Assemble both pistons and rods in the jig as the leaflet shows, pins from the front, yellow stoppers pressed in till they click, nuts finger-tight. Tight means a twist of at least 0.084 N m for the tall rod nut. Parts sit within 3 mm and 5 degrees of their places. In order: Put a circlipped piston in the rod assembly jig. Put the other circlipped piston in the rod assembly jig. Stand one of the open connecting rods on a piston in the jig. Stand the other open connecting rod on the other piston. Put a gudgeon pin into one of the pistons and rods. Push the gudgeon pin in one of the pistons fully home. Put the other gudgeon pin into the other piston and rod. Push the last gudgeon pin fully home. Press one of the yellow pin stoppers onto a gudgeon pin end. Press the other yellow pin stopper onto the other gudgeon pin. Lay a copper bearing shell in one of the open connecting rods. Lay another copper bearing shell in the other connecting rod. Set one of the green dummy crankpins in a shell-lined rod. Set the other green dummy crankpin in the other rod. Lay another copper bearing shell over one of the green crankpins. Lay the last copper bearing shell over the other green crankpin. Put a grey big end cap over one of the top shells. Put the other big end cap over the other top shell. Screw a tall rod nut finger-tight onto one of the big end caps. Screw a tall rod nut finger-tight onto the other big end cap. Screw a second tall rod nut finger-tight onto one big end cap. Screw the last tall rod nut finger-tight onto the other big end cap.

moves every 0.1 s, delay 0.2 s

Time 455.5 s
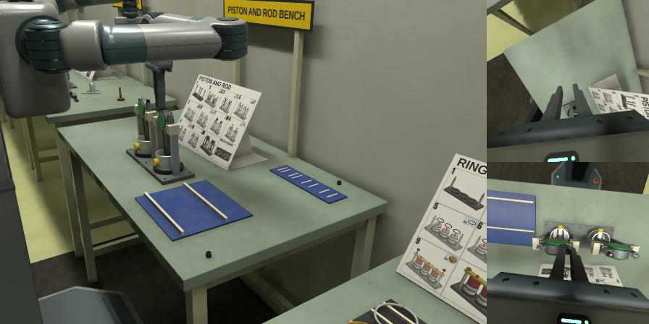C522 R428595598500600500449500586012e485531535 L386573701500600499596500528026e302515718

hold
R500499499500506500500
R500499499500513500500
R500499499500520500500
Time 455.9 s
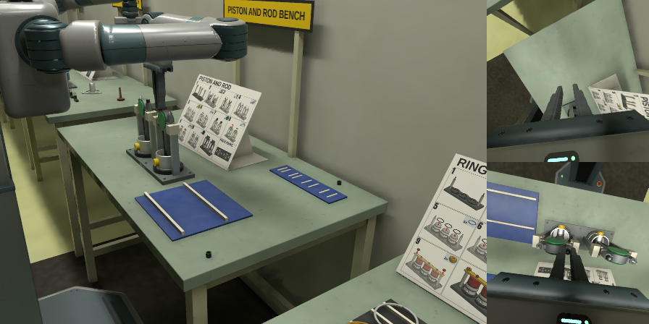C522 R428595598500600500444500583012e485531535 L386573701500600499596500528026e302515718

R500499498500523500500
R499499498500524500500
R499499498500525500500
R499499498500525500500
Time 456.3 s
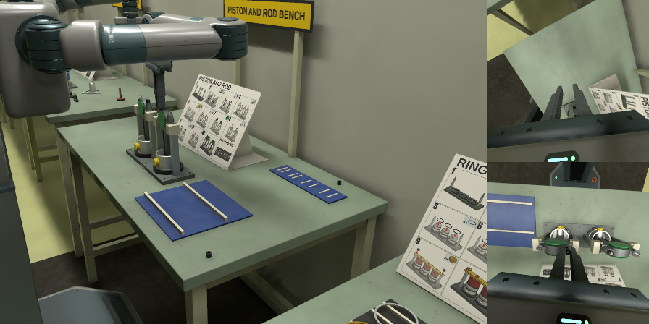C522 R428595598500600500460500592012e485531535 L386573701500600499596500528026e302515718

R500499498500524500500
R500499498500518500500
hold
hold
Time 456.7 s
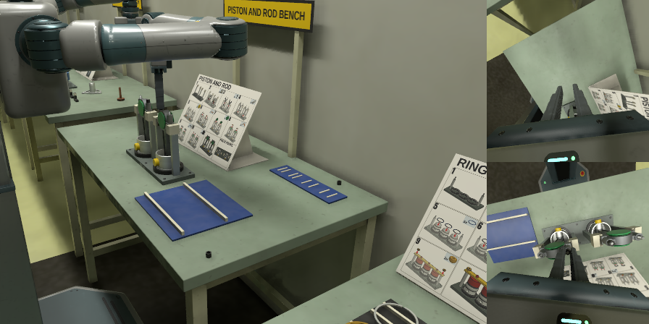C522 R428595598500600500481500598013e485530535 L386573701500600499596500528026e302515718

hold
hold
hold
hold
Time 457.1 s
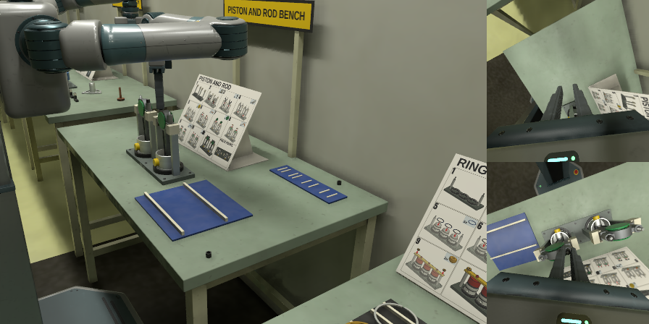C522 R428595598500600500490500599013e485530535 L386573701500600499596500528026e302515718

R500499498500501500517
hold
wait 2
R499495499
R499487499
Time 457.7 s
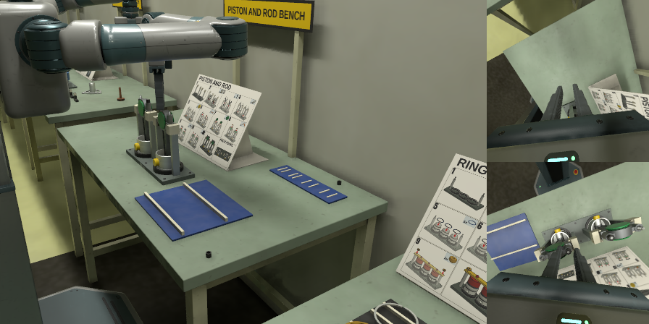C522 R428595597500600500491500600030e485530534 L386573701500600499596500528026e302515717

R503476496500499500500
R508465492500497500500
R519462482500493500500
R532465470500489500500
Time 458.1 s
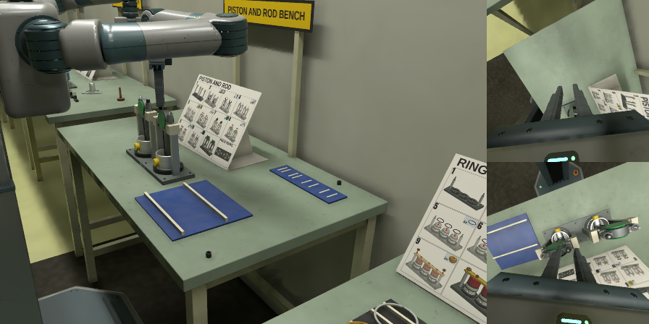C522 R429589597500600500490500599030e485526533 L386573701500600499596500528026e302515717

R544479460500485500500
R552499454500482500500
R553519454500481499500
R549534457500481499500
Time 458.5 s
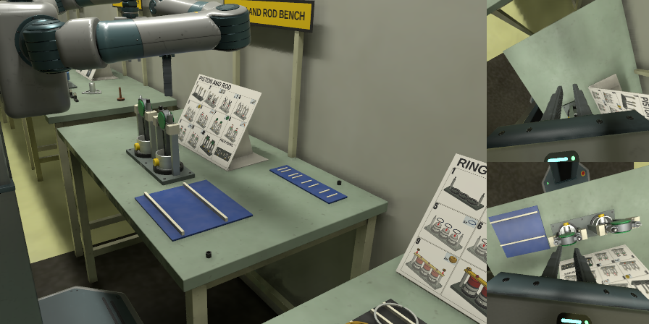C522 R440582588499600500476500597030e487524517 L386573701500600499596500528026e302515718

R542540463500482499500
R535542468500484499500
R529539474500487499500
R524535478500490499500
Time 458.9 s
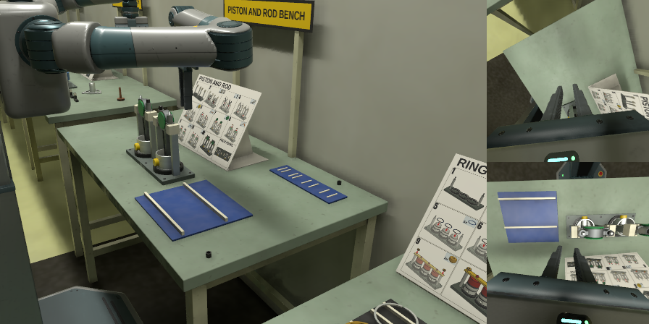C522 R453591577499600500460499592030e487531501 L386573701500600499596500528026e302515717

R519529482500493499500
R514523486
R509516490500497500500e497504488
R506509494e498502495
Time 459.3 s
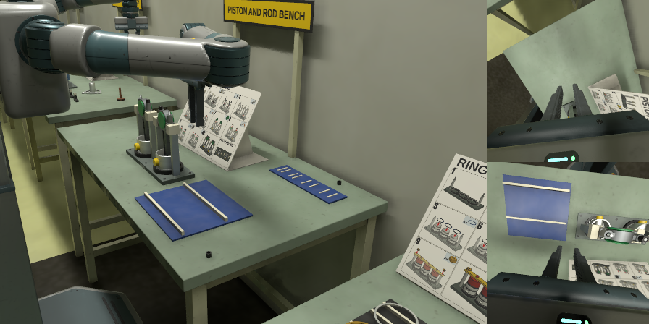C522 R461602571500600500450499587030e485538490 L386573701500600499596500528026e302515718

hold
hold
hold
hold
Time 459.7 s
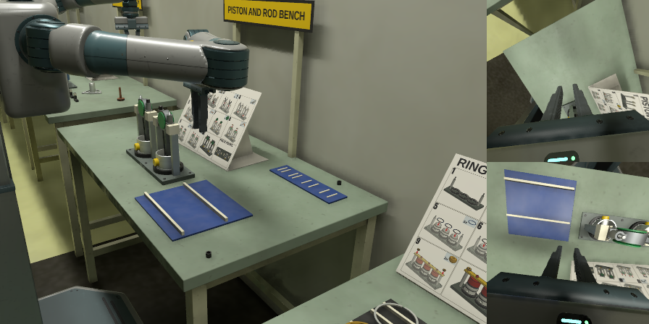C522 R463605569499600500449500586030e484540487 L386573701500600499596500528026e302514718

B500500499
B500500492
B501500479
B502500463
B502500450
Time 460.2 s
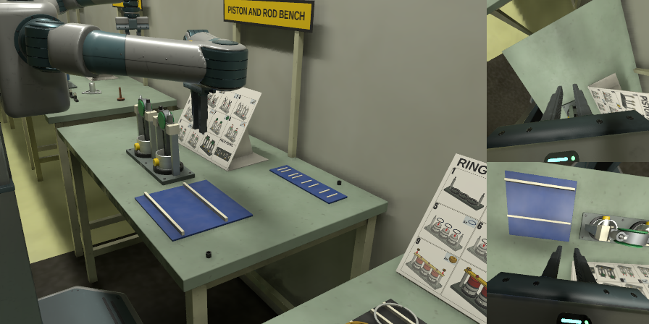C522 R463605566500600500451500587030e482540483 L389573700501600499597500525026e307514718

B502500439
B503499431
B503499426
B503500425
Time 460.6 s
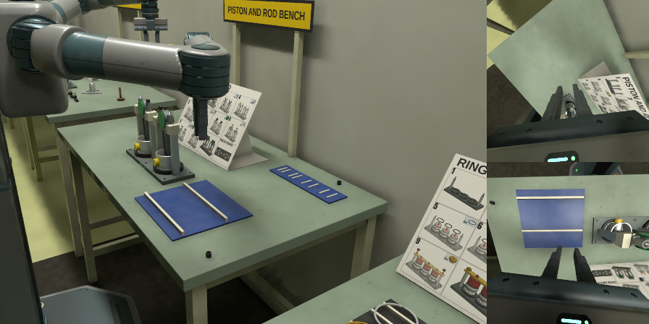C522 R465605548500600500464500593030e474540467 L410573691500600499599500511026e326514721

B502500428
B502500435
B502500445
B502500457
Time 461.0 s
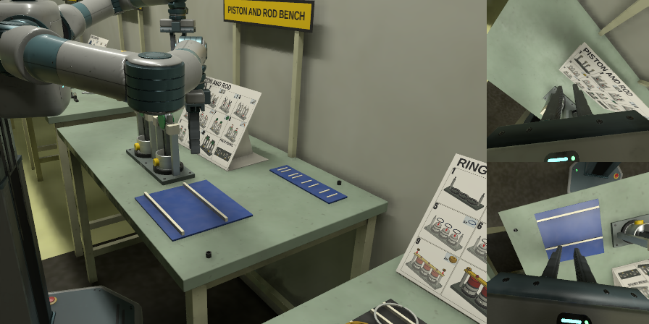C522 R462605521500600500484500599030e454540439 L439573672500600499600500490026e363514719

B501499472
B500500487
hold
hold
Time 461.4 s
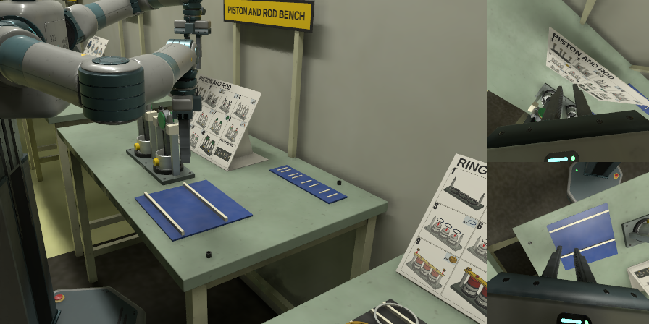C522 R458605506500600501495499600030e438540424 L452573659500600500598500479026e386514713

hold
hold
hold
hold
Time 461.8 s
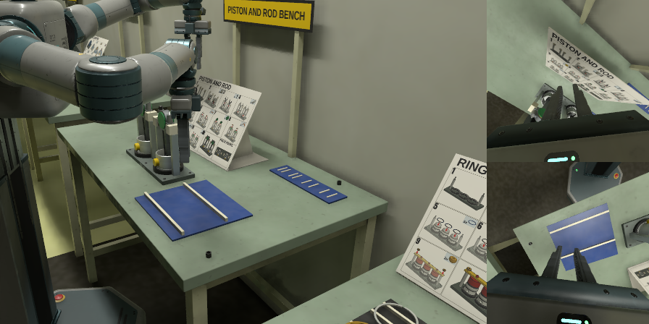C522 R458605507500600500495500600030e438540424 L451573660500600499598500479026e386514713

hold
hold
R502503492500499500500
R505508482500497500500
R510515469500493500500
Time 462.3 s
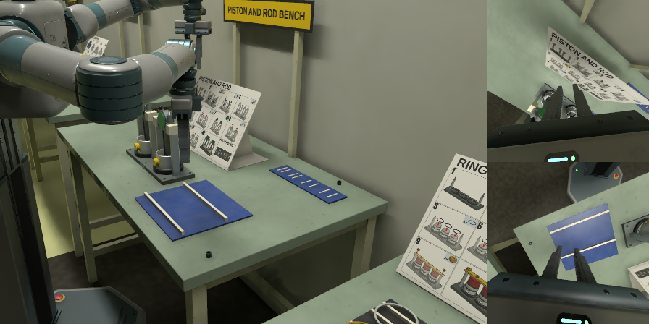C522 R458605507500600500495500600030e438540424 L451573660500600499598500479026e385514713

R514521458500489500500
R519527447500485499500
R522532438500481499500
R524535433500478499500
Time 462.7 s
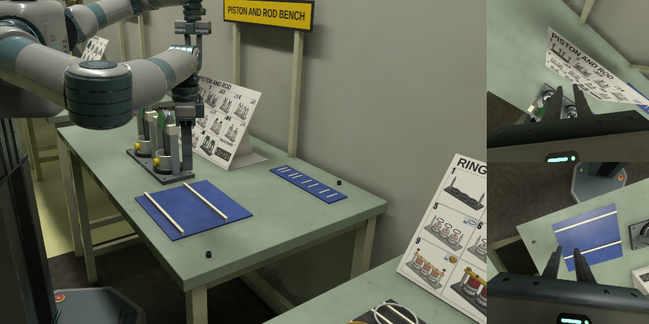C522 R461609500499600500489500599030e433541420 L451573660500600499598500479026e385514713

R524537432499477499500
R522537438499479499500e473504481
R519538447499483499500e480506487
R515536459499488499500
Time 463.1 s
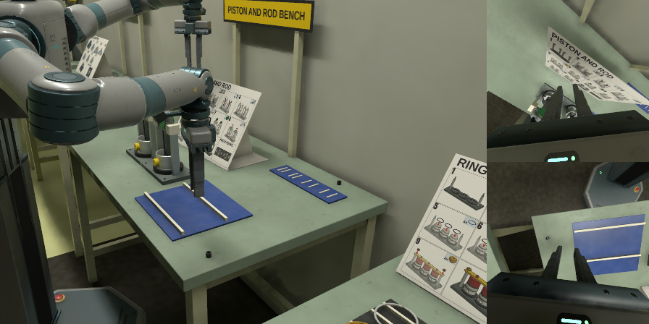C522 R469620479499600501466499594030e420545409 L451573659500600499598500479026e385514713

R510535471
R505531483500496499500
R502526491
R500517496
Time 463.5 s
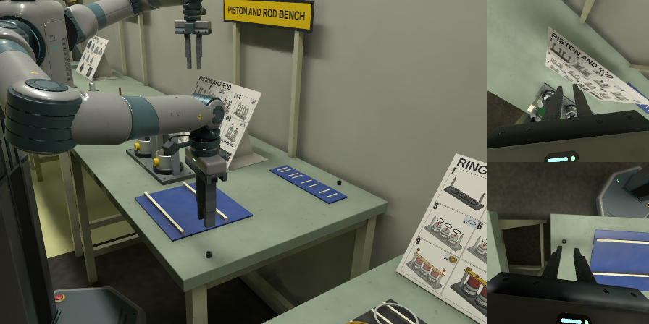C522 R474632466499600500454500589030e416547407 L451573659500600499598500479026e385514713

hold
hold
hold
hold
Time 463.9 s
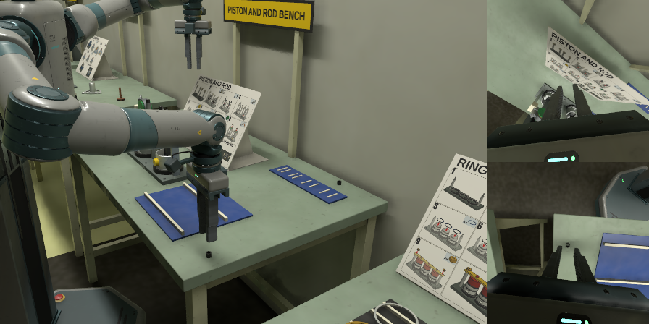C522 R475637465500600500453500588030e416549407 L451573659500600499598500479026e386514713

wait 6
R499499501
hold
hold
hold
R499507500500501500500
R499516500500502500500
R499526500
